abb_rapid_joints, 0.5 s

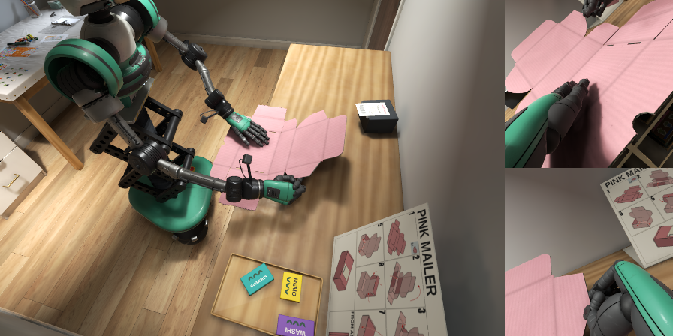R joints 31 17 15 68 70 -34 3, 695 -354 874, 63 67 -39, 77 -60 20, 0, tips 21 44 80, 17 48 125, 6 44 74, -10 40 66, -22 39 60. L joints 43 19 -71 97 3 -53 49, 485 -95 762, 22 -12 -97, -84 49 -25, 31, tips 55 -104 74, 27 -144 96, 4 -156 99, -18 -146 96, -40 -123 85. Torso joints 242. Base. Camera 616 -869 1591, -9 61 -79, 100 7 -6
T_ROB_R: MoveAbsJ [30.7,16.6,15.1,67.9,70.4,-34.1,2.9], vmax, fine, tool0;
T_ROB_R: g_MoveTo 0.0;
T_ROB_R: Set_thumb [20.9,44.2,80.1];
T_ROB_R: Set_index [17.2,47.9,124.5];
T_ROB_R: Set_middle [6.1,43.8,74.1];
T_ROB_R: Set_ring [-9.8,40.0,66.1];
T_ROB_R: Set_little [-21.9,38.6,59.5];
T_ROB_L: MoveAbsJ [43.5,19.1,-71.0,96.9,3.5,-53.4,49.5], vmax, fine, tool0;
T_ROB_L: g_MoveTo 31.2;
T_ROB_L: Set_thumb [55.4,-103.7,74.1];
T_ROB_L: Set_index [26.6,-144.2,95.6];
T_ROB_L: Set_middle [3.7,-155.7,99.2];
T_ROB_L: Set_ring [-17.8,-145.6,96.3];
T_ROB_L: Set_little [-39.8,-123.1,85.1];
Set_torso [242.0];
Set_base [0.0,0.0,0.0];

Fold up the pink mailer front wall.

T_ROB_R: MoveAbsJ [18.5,19.5,18.9,91.4,68.6,-45.6,21.4], vmax, fine, tool0;
T_ROB_R: Set_thumb [21.4,44.8,80.1];
T_ROB_R: Set_index [17.2,47.0,124.5];
T_ROB_R: Set_ring [-10.2,40.6,65.7];
T_ROB_R: Set_little [-21.8,38.6,59.5];
T_ROB_L: MoveAbsJ [44.3,18.6,-71.4,95.5,6.6,-54.4,48.0], vmax, fine, tool0;
T_ROB_L: g_MoveTo 14.9;
T_ROB_L: Set_thumb [55.1,-103.6,74.1];
T_ROB_L: Set_index [27.6,-138.7,102.1];
T_ROB_L: Set_middle [5.7,-143.5,111.5];
T_ROB_L: Set_ring [-17.7,-141.5,101.2];
T_ROB_L: Set_little [-40.1,-122.3,85.7];
Set_base [-0.1,0.2,0.0];
